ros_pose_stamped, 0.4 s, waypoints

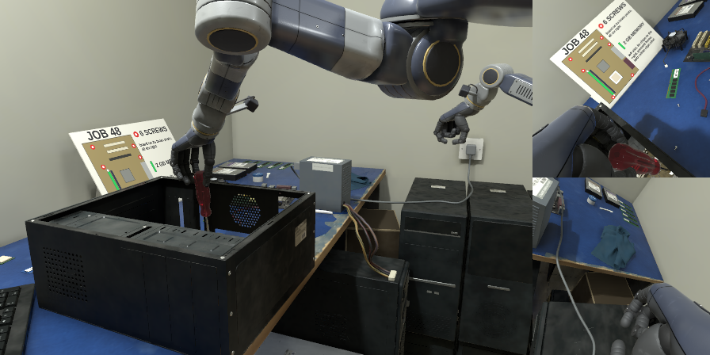R 523 -340 192, 0 0 -100, 99 17 0, 8, tips 18 31 106, 18 63 108, 7 43 74, -10 40 66, -22 39 60. L 477 457 185, 8 -5 -100, -95 -32 -6, 22, tips 15 -29 124, 20 -69 125, 3 -65 125, -13 -62 121, -28 -65 109. Base. Camera -439 681 411, 90 -38 -24, -39 -92 -2
right_pose: {position: {x: 0.5229, y: -0.3401, z: 0.1923}, orientation: {x: -0.644, y: -0.765, z: 0.001, w: 0.001}}
right_gripper: {position: 0.0076}
right_thumb: {thumb_x: 0.0179, thumb_y: 0.0306, thumb_z: 0.1064}
right_index: {index_x: 0.0179, index_y: 0.0633, index_z: 0.1082}
right_middle: {middle_x: 0.0066, middle_y: 0.0431, middle_z: 0.0735}
right_ring: {ring_x: -0.0102, ring_y: 0.0401, ring_z: 0.0656}
right_little: {little_x: -0.0217, little_y: 0.0389, little_z: 0.0597}
left_pose: {position: {x: 0.4765, y: 0.4568, z: 0.1846}, orientation: {x: -0.811, y: 0.583, z: -0.047, w: 0.004}}
left_gripper: {position: 0.0223}
left_thumb: {thumb_x: 0.0151, thumb_y: -0.0295, thumb_z: 0.1240}
left_index: {index_x: 0.0204, index_y: -0.0687, index_z: 0.1247}
left_middle: {middle_x: 0.0028, middle_y: -0.0649, middle_z: 0.1249}
left_ring: {ring_x: -0.0129, ring_y: -0.0622, ring_z: 0.1214}
left_little: {little_x: -0.0279, little_y: -0.0650, little_z: 0.1089}
base: {forward: 0.0000, left: 0.0000, turn_left: 0.000}

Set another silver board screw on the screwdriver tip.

right_pose: {position: {x: 0.5236, y: -0.3403, z: 0.1920}, orientation: {x: -0.644, y: -0.765, z: 0.001, w: 0.001}}
right_gripper: {position: 0.0077}
right_thumb: {thumb_x: 0.0180, thumb_y: 0.0305, thumb_z: 0.1064}
right_index: {index_x: 0.0170, index_y: 0.0635, index_z: 0.1081}
right_middle: {middle_x: 0.0058, middle_y: 0.0431, middle_z: 0.0734}
right_ring: {ring_x: -0.0103, ring_y: 0.0399, ring_z: 0.0651}
right_little: {little_x: -0.0213, little_y: 0.0388, little_z: 0.0593}
left_pose: {position: {x: 0.4782, y: 0.4592, z: 0.1831}, orientation: {x: -0.677, y: 0.733, z: -0.055, w: 0.022}}
left_gripper: {position: 0.0074}
left_thumb: {thumb_x: 0.0208, thumb_y: -0.0656, thumb_z: 0.1079}
left_index: {index_x: 0.0199, index_y: -0.0411, index_z: 0.1138}
left_middle: {middle_x: 0.0045, middle_y: -0.0545, middle_z: 0.1202}
left_ring: {ring_x: -0.0129, ring_y: -0.0626, ring_z: 0.1214}
left_little: {little_x: -0.0278, little_y: -0.0656, little_z: 0.1089}
